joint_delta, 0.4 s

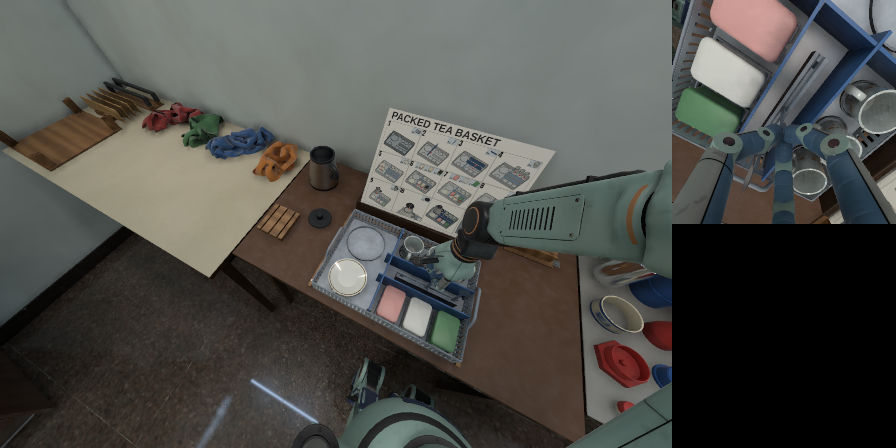R joints -16 14 126 -3 35 14, 336 102 117, -4 0 -100, 100 7 -4, 0, tips 0 -10 146, 6 3 146, -6 3 145. Torso joints 263. Base. Head 28 58. Camera 34 243 698, 47 25 -85, 48 -88 0

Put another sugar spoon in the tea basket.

R500500500500500500508t500495501i504502500m496502500 B500500500
